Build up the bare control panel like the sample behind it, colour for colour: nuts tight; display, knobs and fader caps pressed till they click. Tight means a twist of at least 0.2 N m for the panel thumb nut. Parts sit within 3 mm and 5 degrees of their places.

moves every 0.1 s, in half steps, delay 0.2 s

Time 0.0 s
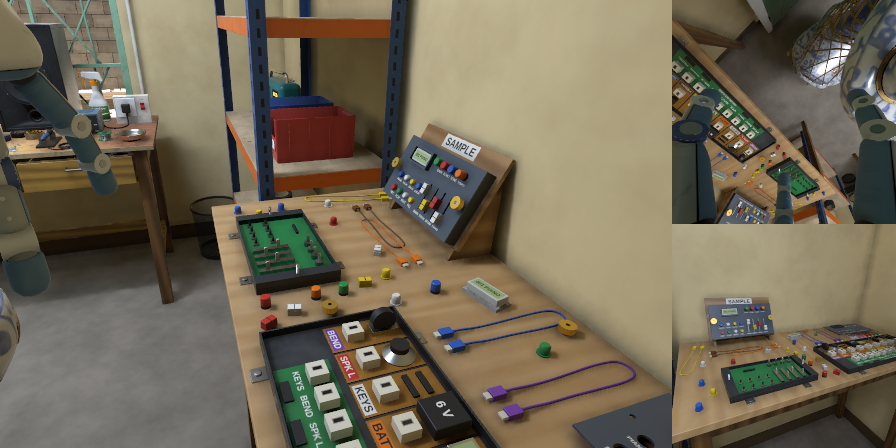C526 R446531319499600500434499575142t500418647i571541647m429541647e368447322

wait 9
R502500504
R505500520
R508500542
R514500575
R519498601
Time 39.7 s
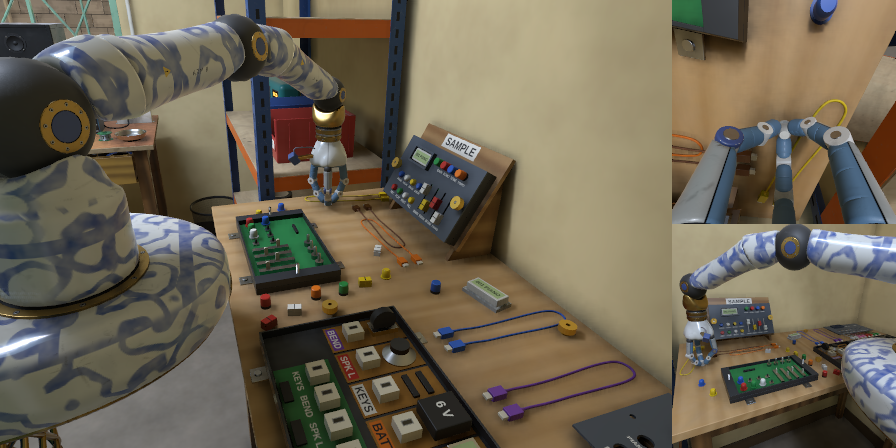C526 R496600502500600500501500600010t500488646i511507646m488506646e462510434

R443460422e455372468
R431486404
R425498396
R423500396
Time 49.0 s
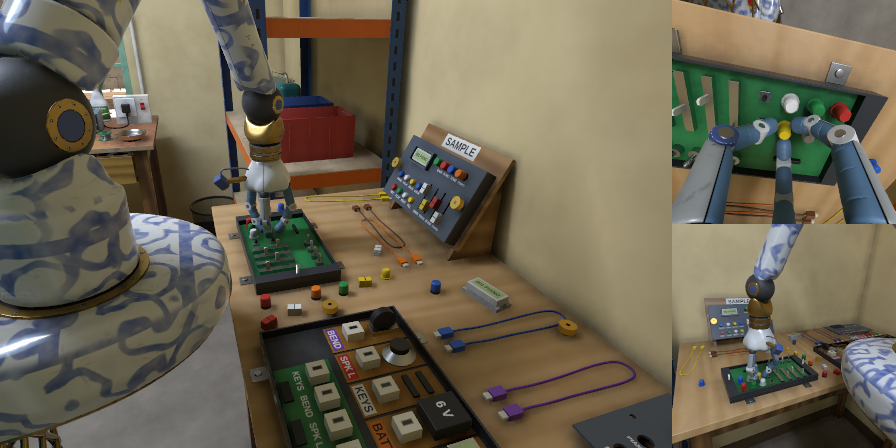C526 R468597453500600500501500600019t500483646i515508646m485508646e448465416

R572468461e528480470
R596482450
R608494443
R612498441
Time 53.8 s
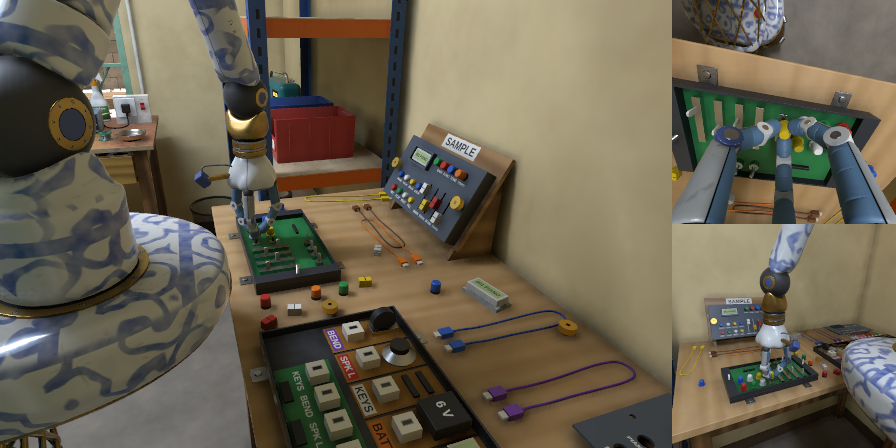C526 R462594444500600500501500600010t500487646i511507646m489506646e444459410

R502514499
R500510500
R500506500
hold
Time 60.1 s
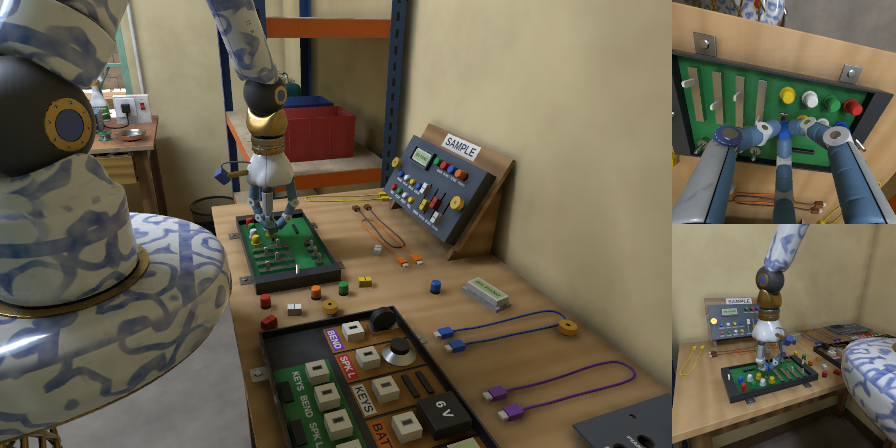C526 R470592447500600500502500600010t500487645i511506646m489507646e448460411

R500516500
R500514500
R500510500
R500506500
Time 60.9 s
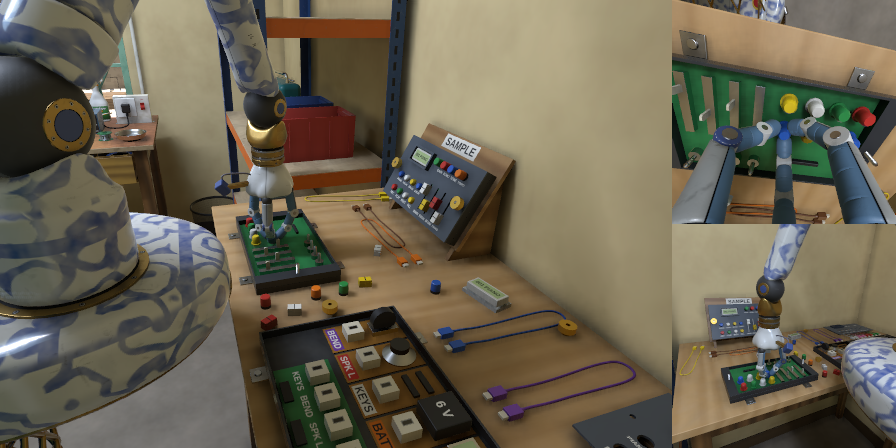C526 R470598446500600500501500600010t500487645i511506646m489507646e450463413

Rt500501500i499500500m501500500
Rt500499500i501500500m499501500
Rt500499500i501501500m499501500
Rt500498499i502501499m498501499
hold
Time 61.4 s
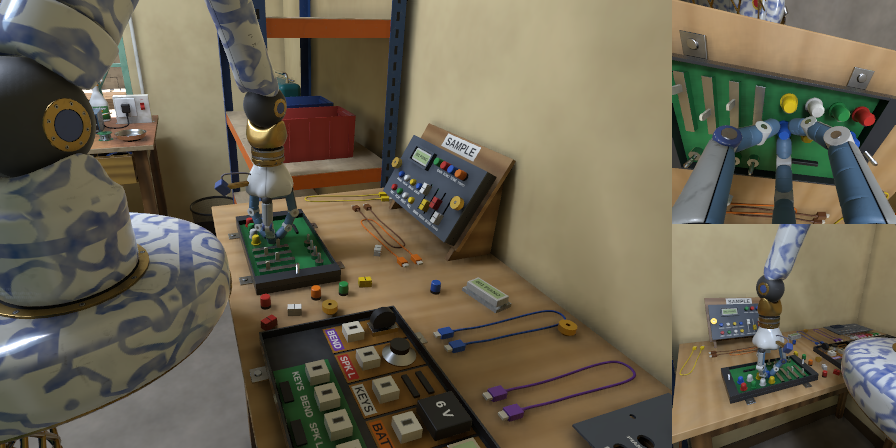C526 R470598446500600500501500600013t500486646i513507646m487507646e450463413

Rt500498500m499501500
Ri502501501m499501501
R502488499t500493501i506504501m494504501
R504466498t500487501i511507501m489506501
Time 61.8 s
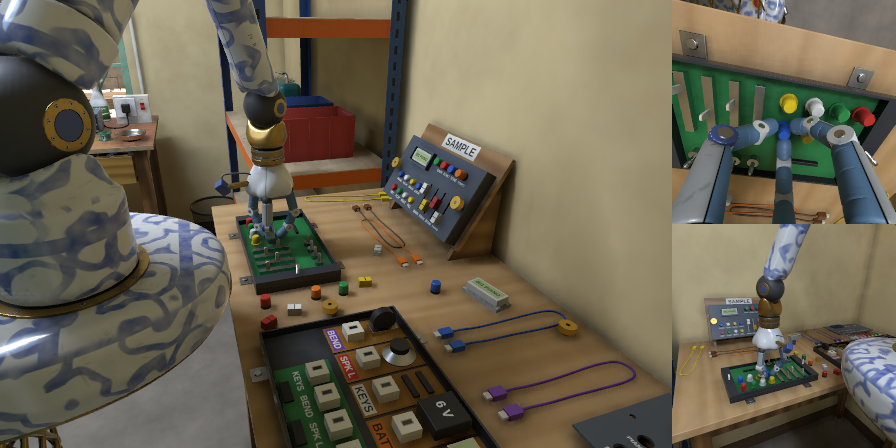C526 R470598446500600500501500600016t500484645i514508645m486508646e450463413

R526456489t500483501i515509501m485508501
R566462471t500486500i513507500m487507500
R601476457498498501500t500492500e545492469
R618490450
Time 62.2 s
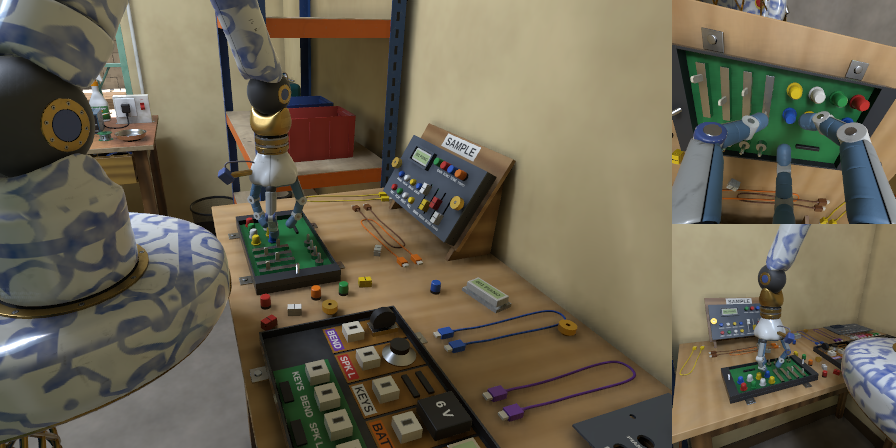C526 R474591445500600500501500600045t500469647i526515647m474515647e449459409

R621498448
R625500446
R625500446501498497500
R622500445
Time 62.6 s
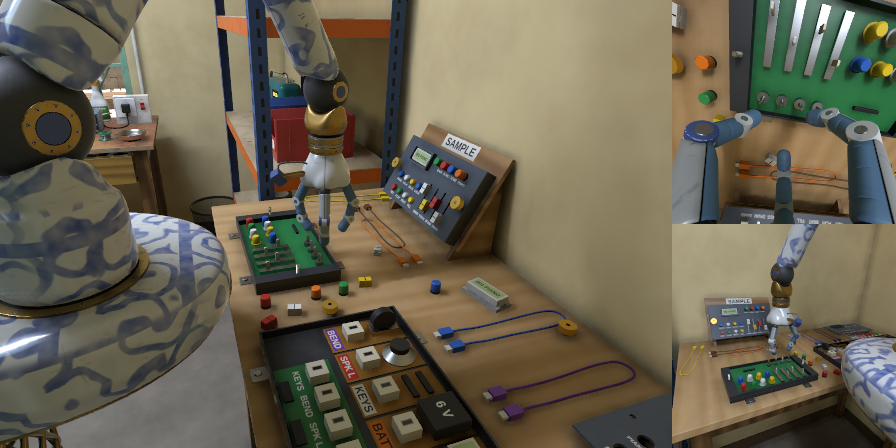C526 R499589434499600500501500600057t500464647i532518646m468518646e462460403

R623500447
R623500447
R623500447
R623500447499498498500
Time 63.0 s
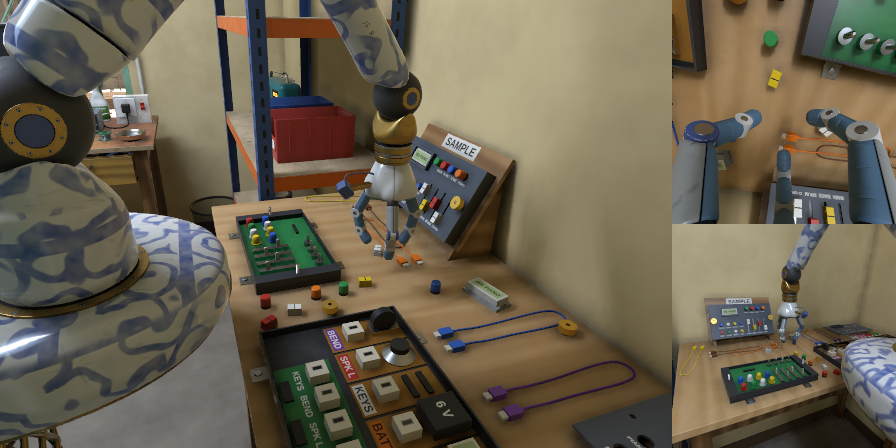C526 R526589422500600500500500600057t500463647i532518646m468518646e477465396

R619500447e556552477
R613502449
R589514460
R552530479
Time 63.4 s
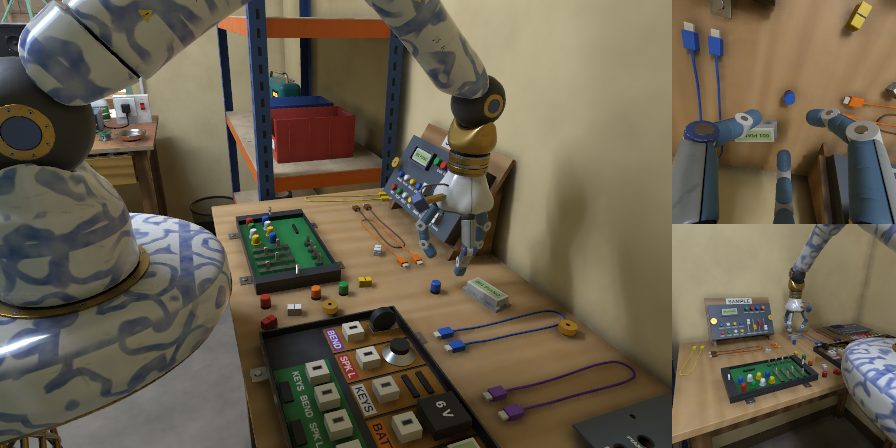C526 R553589410499600500499500600057t500463647i532518646m468518646e491475389

R521530493
hold
R500504500
hold
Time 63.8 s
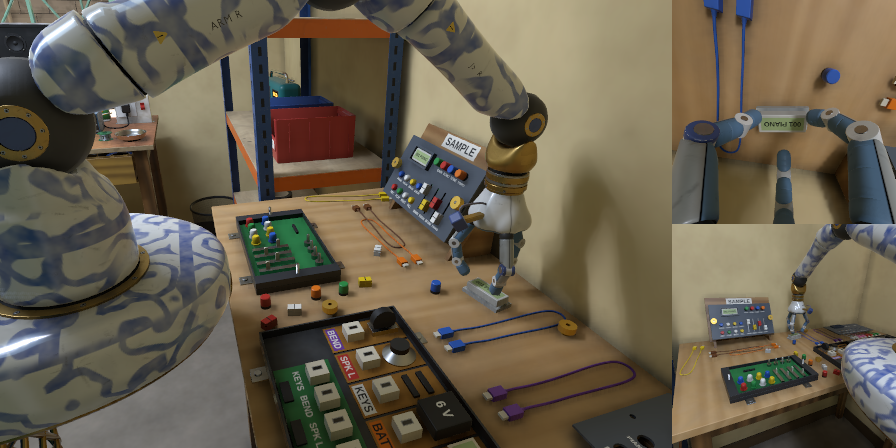C526 R563594406500600500499500600057t500463647i532518646m468518646e499486386

hold
R497512499
R494526496
R495532498
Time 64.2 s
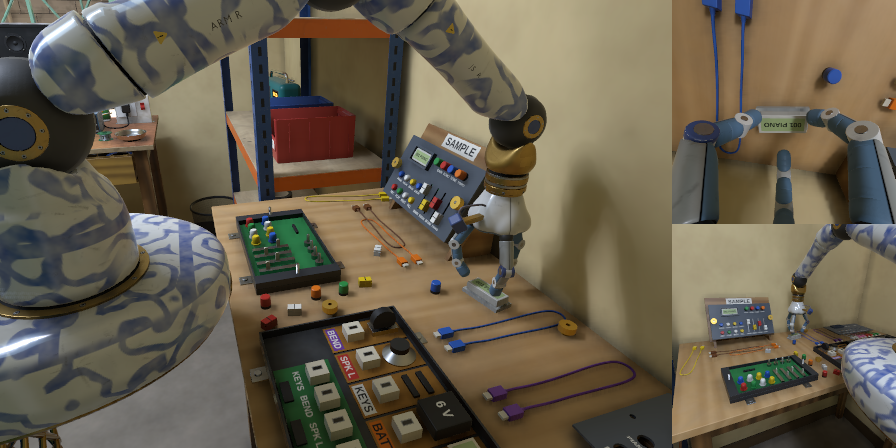C526 R563594406500600500499500600057t500463647i532518646m468518646e499486386

R497528499500498500500t500503500i498499500m502499500
R499516498t500508500i493496500m507496500
R499506498t500512500i490495500m510494500
Rt500512500i490495500m510494500
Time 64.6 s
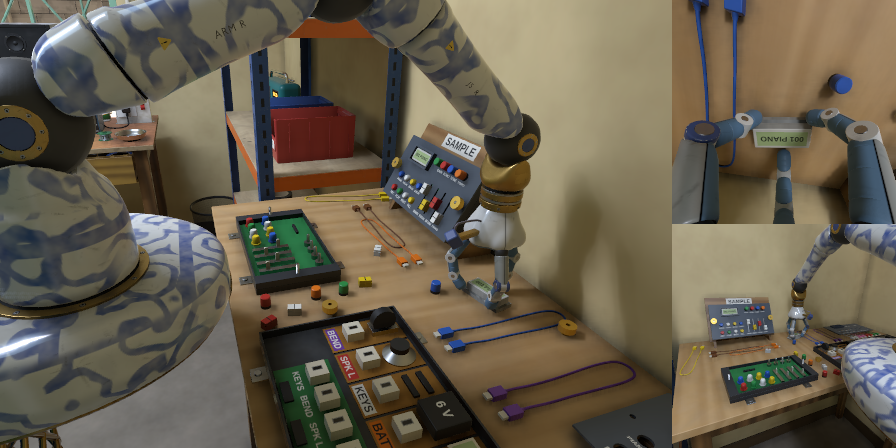C526 R562601405500600500498500600055t500465647i531518646m469518646e500489387

Rt500511500i490494500m510494500
Rt500506500i501501500m500500499
Rt500503498i498500499m504498498
Rt500506497i493498497m509494496
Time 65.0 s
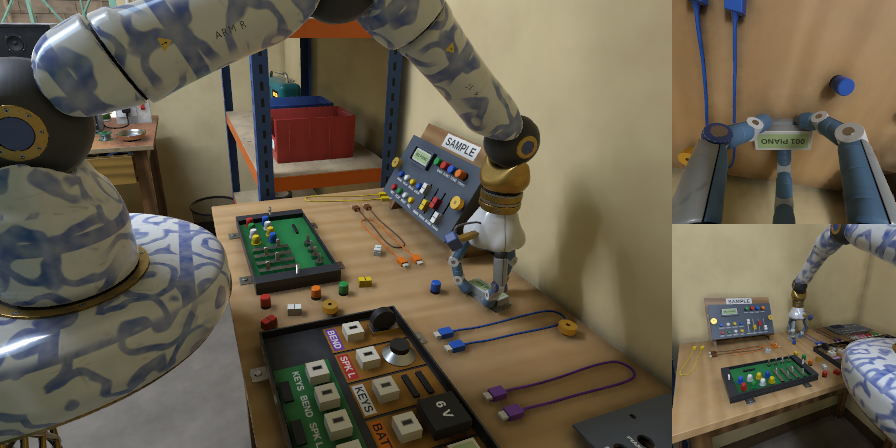C526 R562601405500600500498500600036t500476648i523512647m475515648e500489387

Rt500509496i487494495m515490494
Rt500512495i484493493m518488492
R500496500i485495494
R500476500t500510496i487498495m517489493
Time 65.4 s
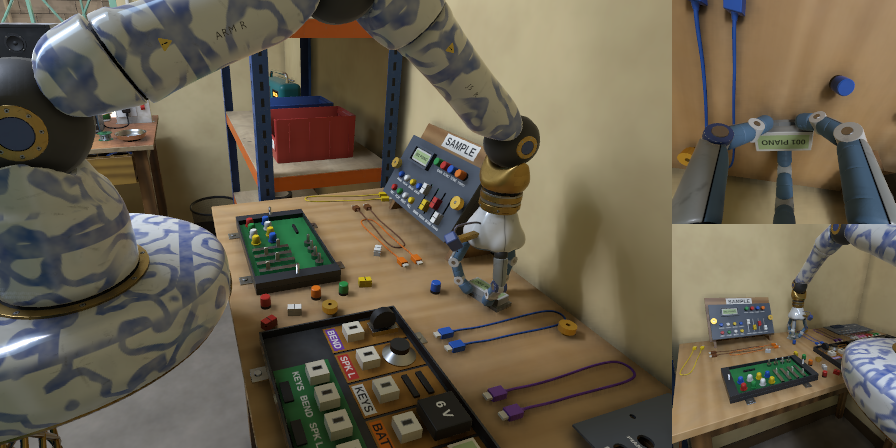C526 R562601405500600500498500600033t500478646i521509646m475515647e500489387

R495454502i486499495
R468440521500504500500m517488493
R436440542500506500500i486499495
R409462561500506500500
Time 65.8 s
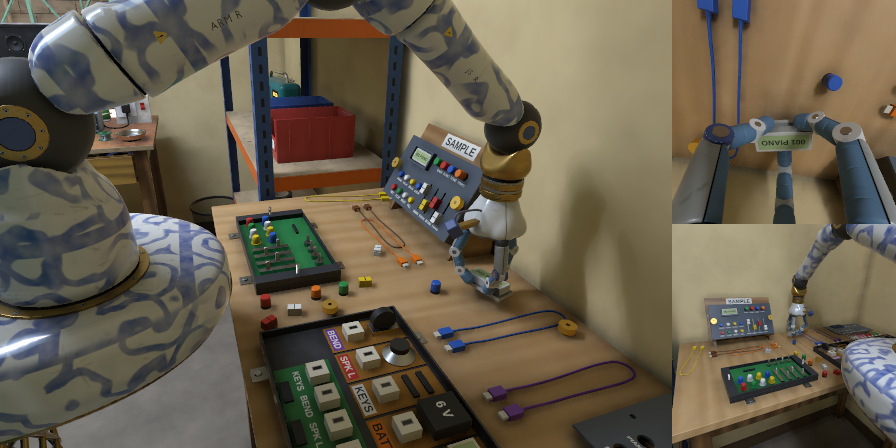C526 R561595406500600500498500600032t500479646i521509646m475515647e499486386

R391488571501506502500
R385498576499506503500i486500495
R383500576499506503500t500508497i488502496m515489494e434468549
R383500576501506502500t500509496i486501495m516488493
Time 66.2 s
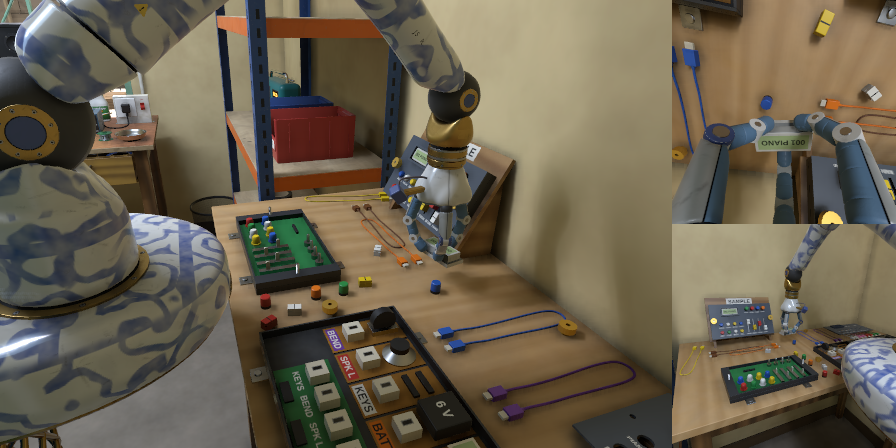C526 R540588420501600500503500600032t500479646i520509646m475515647e487472392

R385500576501508502500t500505498i490503497m513490495
R385500576501508502500t500507497i489502497m515489494
R383500576500506500500t500508497i488501496m517489493
R382498575498506501500t500509496i487501495m519488492
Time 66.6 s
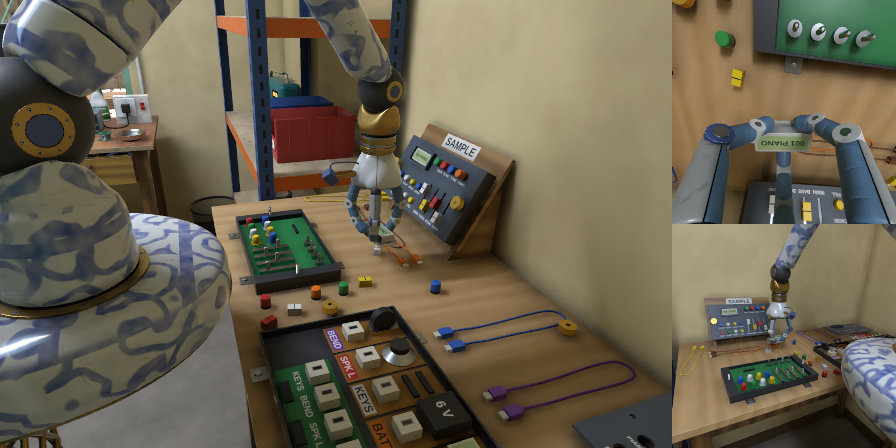C526 R515588436500600500509500600033t500479646i519510646m473515647e472466402

R384500574501506502500
R388504572501506502500
R399510567501508502500
R434528543501508502500
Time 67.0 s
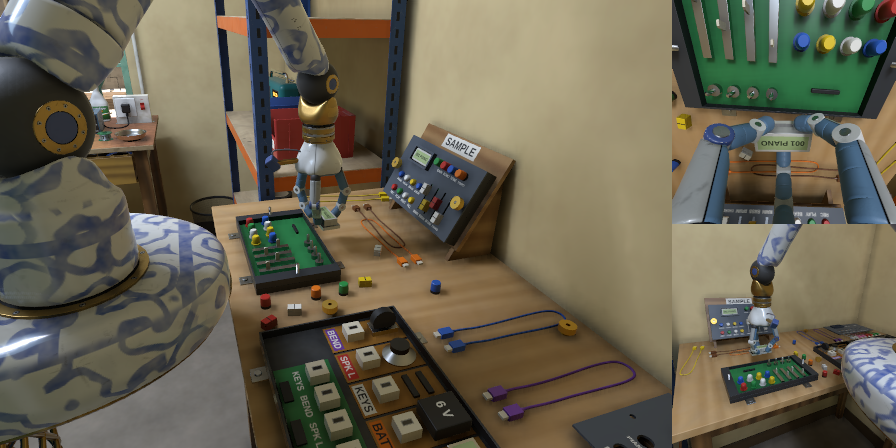C526 R490588453501600500513500599032t500479646i519510646m473515647e458464410

R472540517501506502500
R493528503
Rt499505498i493502498m515491494
Rt499505498
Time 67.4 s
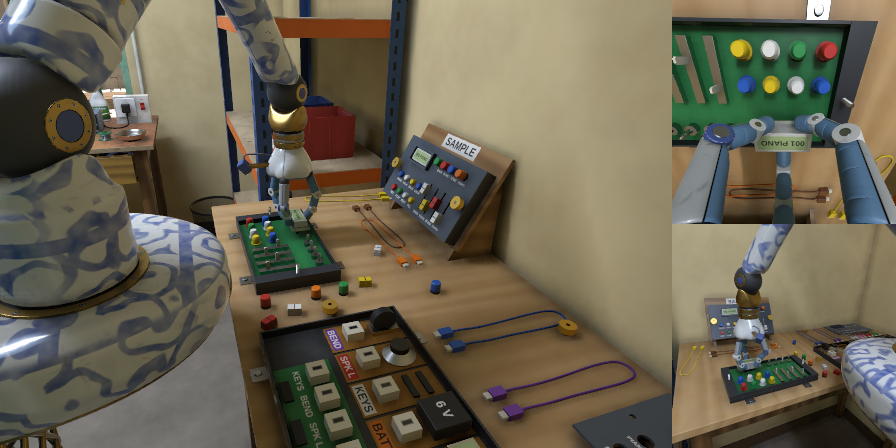C526 R478594461500600500519500598032t500479646i519510646m473515647e450468417

Rt499505498
R502500499t499505498
R499500498501500497500
R496500495502500495500
hold
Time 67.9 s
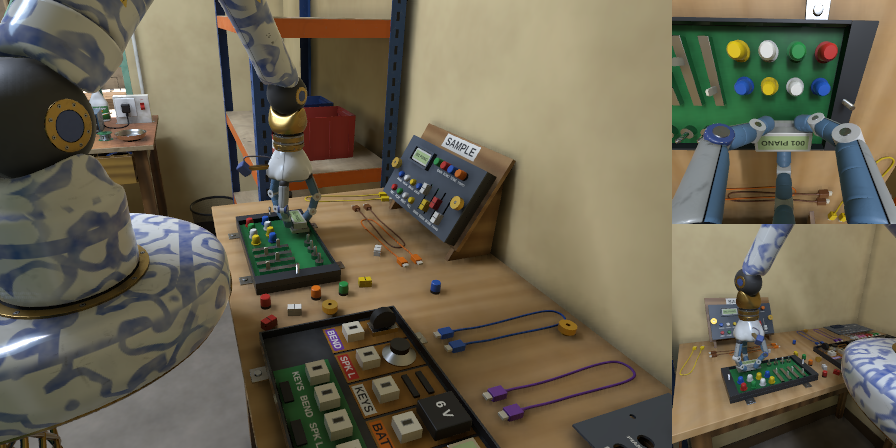C526 R478595461500600500518500598032t500479646i519510646m474515647e451468418

R499500498
hold
hold
R500500500499502498500
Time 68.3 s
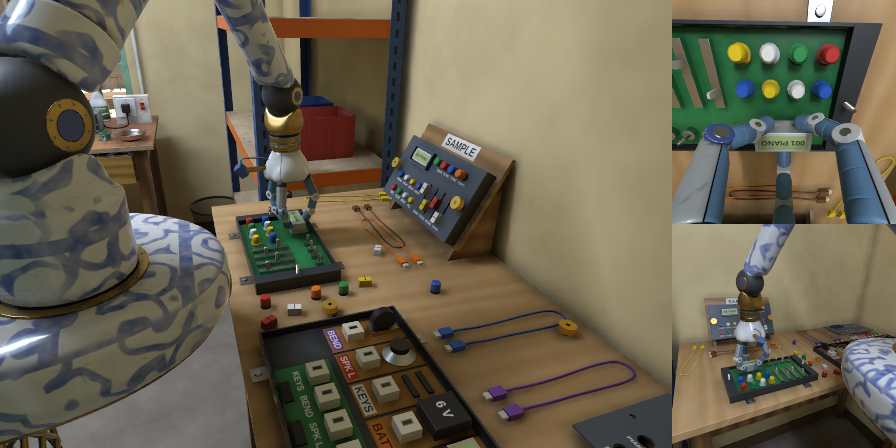C526 R477595460502600501518499598032t500479646i519510646m474515647e449468418

R500504500499504498500
R498506501
R500508500
R502516499
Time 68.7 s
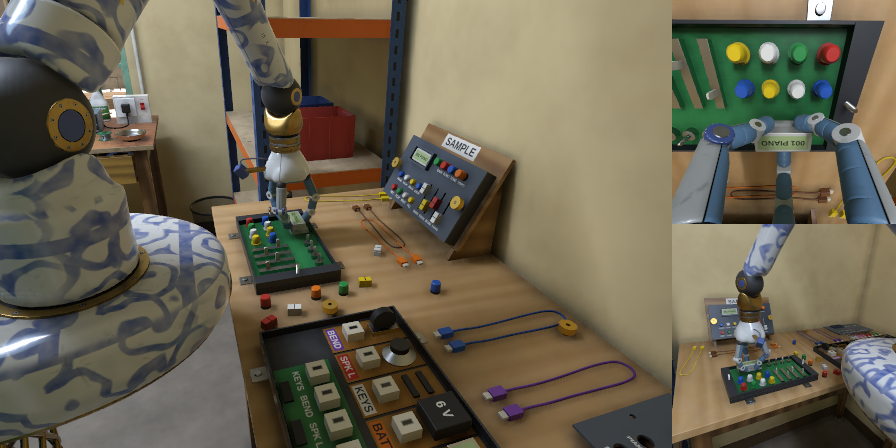C526 R477595460503600500520499598032t500479646i519510646m474515647e449468418

R500522500t499505498i491503497m515490494
R500524500t499507497i489502496m516489493
R500526500t499508497i488502496m517488493
Rt500510496i488495495m518490494
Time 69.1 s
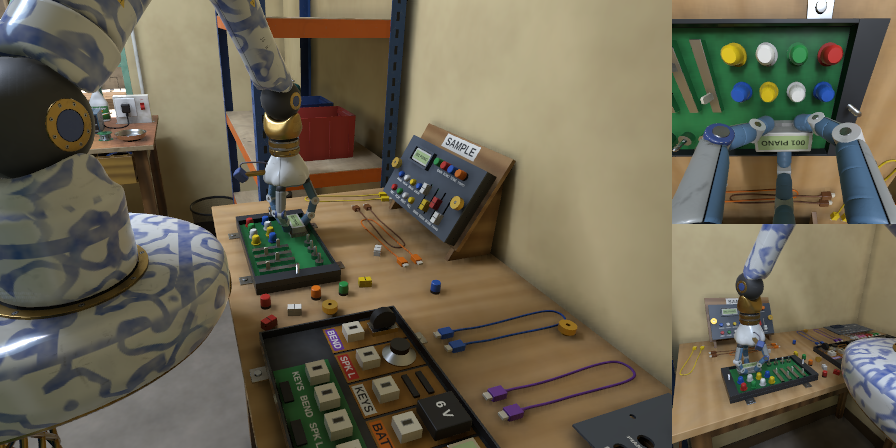C526 R477597460503600501520499598033t500479646i520510646m474515647e449469419

hold
hold
R501510497
R501500497
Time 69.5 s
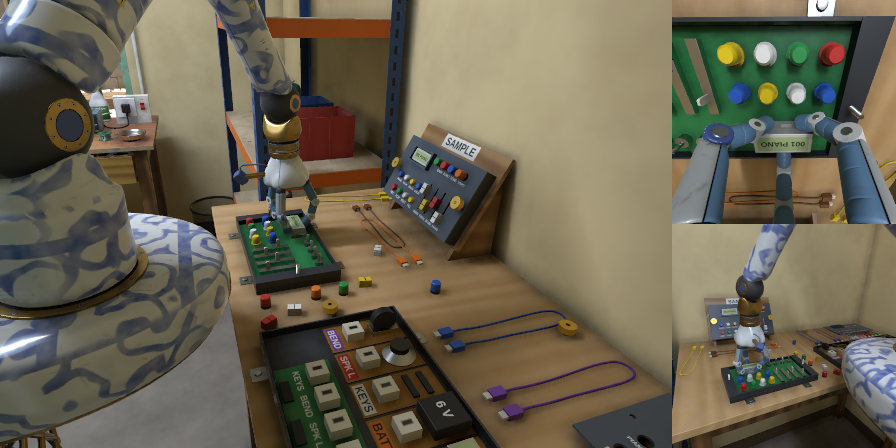C526 R477598460504600501520498598033t500479646i520509645m474515646e449470420

R499498498t500505497i493498497m513493496
Rt500495500i502503500m504498499
Rt500488500i509507501m497502500
Rt500487501i510508501m496502500
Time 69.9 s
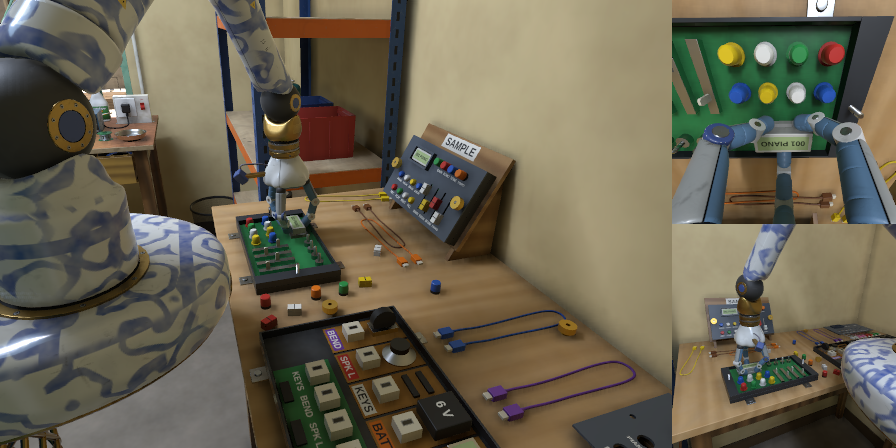C526 R477598460503600501521499598033t500479646i520509646m474515646e449469419

hold
R500500500t500497500
Ri501501500
R500496500
